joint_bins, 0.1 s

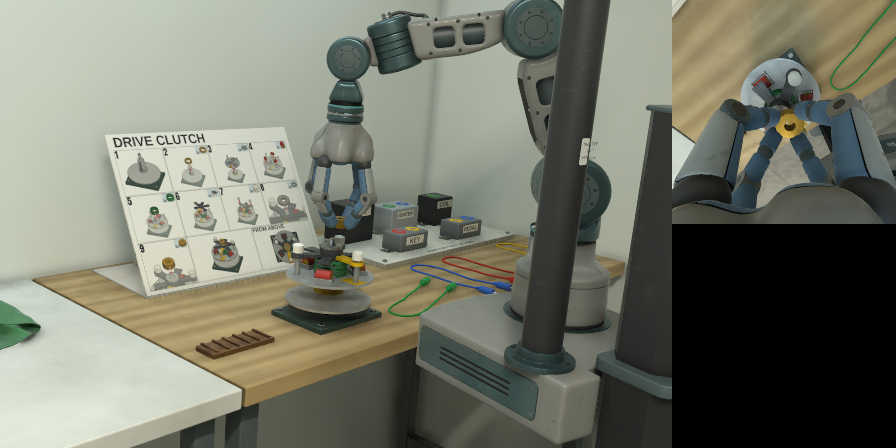R joints 48 -100 13 98 1 69 -148, 401 173 994, 1 0 -100, -94 -34 -1, 25, tips 0 -19 156, 30 0 157, 0 25 157, -16 0 156. Torso joints 564. Base. Camera -763 976 1315, 80 -55 -23, -55 -83 7

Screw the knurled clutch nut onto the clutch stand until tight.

126 130 132 127 126 127 128 16 128 128 128 128 128 128 128 128 128 128 128 128 128 128 128 128
